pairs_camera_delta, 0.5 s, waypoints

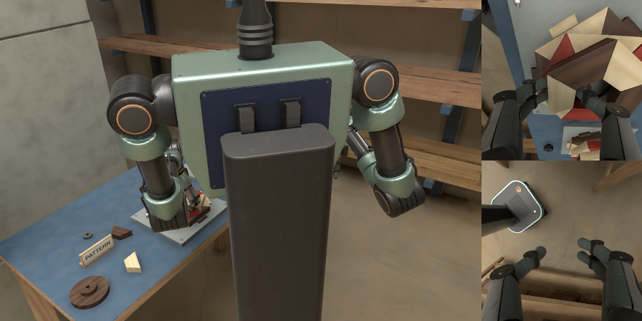R 302 64 1258, 5 86 50, 36 -49 80, 48, tips 0 -33 146, 12 32 147, -12 32 147. L -195 152 1361, 16 78 60, -80 -26 55, 39, tips 0 28 146, 12 -27 146, -12 -28 146. Base. Camera 883, -6 -86 -50

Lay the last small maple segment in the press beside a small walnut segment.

R: position x=+0 y=+0 z=+0 grip=+1 thumb thumb_x=+0 thumb_y=+1 thumb_z=+0 index index_x=+0 index_y=+0 index_z=+0 middle middle_x=+0 middle_y=+0 middle_z=+0 | L: position x=-27 y=-11 z=-46 rotation rx=-2.7 ry=-8.3 rz=-2.5 grip=+9 thumb thumb_x=+0 thumb_y=+4 thumb_z=+0 index index_x=+0 index_y=-3 index_z=+0 middle middle_x=+0 middle_y=-4 middle_z=+0
